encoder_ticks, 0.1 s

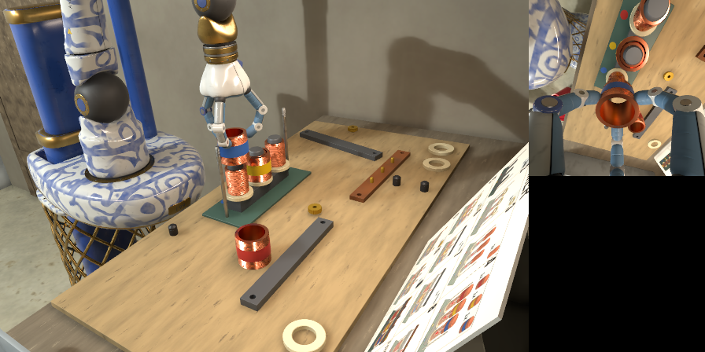R joints -8 -1 9 124 0 57 14, 369 95 173, 0 0 -100, 100 6 0, 51, tips 0 -33 140, 30 17 137, -29 17 137. Torso joints 531. Base. Camera 993 -407 498, -65 60 -46, 71 70 -9
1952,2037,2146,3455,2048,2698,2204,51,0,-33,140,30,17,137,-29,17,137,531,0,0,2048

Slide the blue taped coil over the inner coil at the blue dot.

1952,2039,2147,3463,2048,2688,2205,37,0,-25,136,18,11,132,-17,13,133,531,0,0,2048
